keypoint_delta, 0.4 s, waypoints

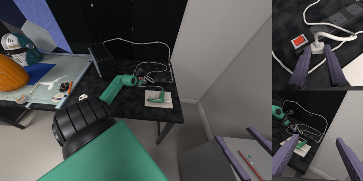R 287 301 84, -16 7 98, 94 -29 17, 80. L 58 561 575, 45 64 62, 81 0 -59, 29. Camera 1408, 0 76 65, 100 0 0

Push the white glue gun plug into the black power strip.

R500500500499500500499500499 L537455503458500532502500493
